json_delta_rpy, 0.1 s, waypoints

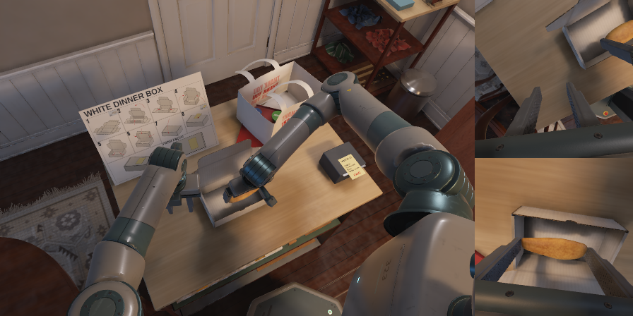R 447 -319 93, 17 -15 -97, 66 75 0, 118. L 582 -149 206, 0 0 -100, -89 -47 0, 46. Base. Camera 329 134 1106, 16 -48 -86, -93 -37 4

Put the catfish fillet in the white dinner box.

{"right": {"position": {"x": 3.0, "y": 3.9, "z": -0.1}, "rotation": {"roll": 0.0, "pitch": -0.5, "yaw": 0.1}, "grip": 0.88}, "left": {"position": {"x": -0.7, "y": -0.6, "z": 0.2}}, "base": {"forward": 0.2, "left": 0.1, "turn_left": 0.0}}
